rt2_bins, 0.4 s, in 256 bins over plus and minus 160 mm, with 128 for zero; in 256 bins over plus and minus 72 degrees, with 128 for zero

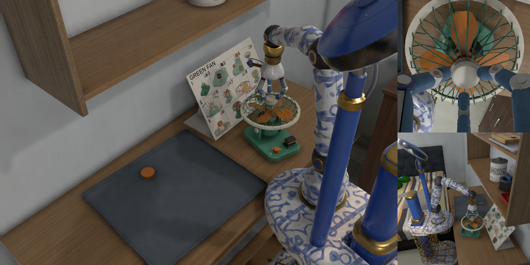R 450 -109 232, 0 -2 -100, -10 -100 2, 41, tips 0 -28 145, 25 15 145, -24 14 145. Base. Camera -499 849 1190, 64 -41 -65, -58 -82 -4

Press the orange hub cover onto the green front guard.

0 146 196 139 128 128 128 134 128 118 129 135 132 129 121 132 129 128 128 128
